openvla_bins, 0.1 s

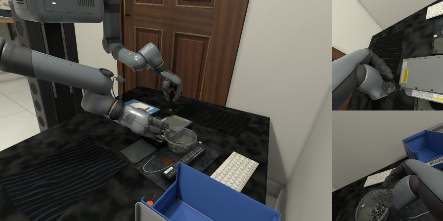R -16 48 660, 69 28 67, 55 39 -73, 8, tips 17 29 123, 25 63 125, 6 44 75, -13 40 66. L 25 -57 921, -6 88 47, -100 -3 -8, 8, tips 17 -34 123, 25 -58 124, 6 -58 124, -14 -43 56. Base. Camera 960, 7 -90 -44

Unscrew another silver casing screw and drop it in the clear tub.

128 128 128 128 128 128 22 128 128 128 128 128 128 128 128 128 128 128 128 128 126 127 128 127 128 0 128 128 128 128 128 128 128 128 128 128 128 128 128 128 128
